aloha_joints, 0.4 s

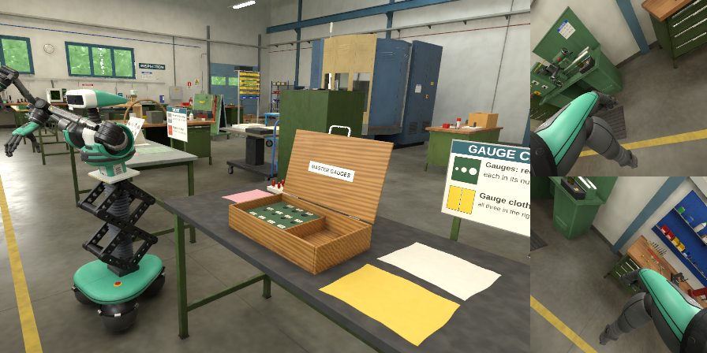R joints 144 52 -88 96 -84 98 -135, 469 -210 441, 0 0 -100, 100 0 0, 96, tips 15 -12 123, 21 106 124, 4 106 125, -13 107 122, -28 104 102. L joints 124 61 -84 123 81 -91 65, 458 182 285, 1 0 -100, -100 -8 -1, 96, tips 15 12 123, 22 -106 124, 4 -106 125, -13 -107 122, -28 -104 102. Torso joints 224. Base. Camera 905 1940 573, -75 -61 -25, -64 77 3
[2.165, 1.068, -1.473, 2.144, 1.421, -1.595, 1.141, 1.00, 0.015, 0.012, 0.123, 0.022, -0.106, 0.124, 0.004, -0.106, 0.125, -0.013, -0.107, 0.122, -0.028, -0.104, 0.102, 2.514, 0.907, -1.539, 1.680, -1.462, 1.709, -2.360, 1.00, 0.015, -0.012, 0.123, 0.021, 0.106, 0.124, 0.004, 0.106, 0.125, -0.013, 0.107, 0.122, -0.028, 0.104, 0.102, 0.224, 0.000, 0.000, 0.000]

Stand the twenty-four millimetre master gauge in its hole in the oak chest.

[2.164, 1.068, -1.474, 2.142, 1.421, -1.595, 1.140, 1.00, 0.015, 0.012, 0.123, 0.022, -0.106, 0.124, 0.004, -0.106, 0.125, -0.013, -0.107, 0.122, -0.028, -0.104, 0.102, 2.514, 0.905, -1.540, 1.678, -1.462, 1.709, -2.360, 1.00, 0.015, -0.012, 0.123, 0.021, 0.106, 0.124, 0.004, 0.106, 0.125, -0.013, 0.107, 0.122, -0.028, 0.104, 0.102, 0.224, 0.056, 0.004, 0.154]
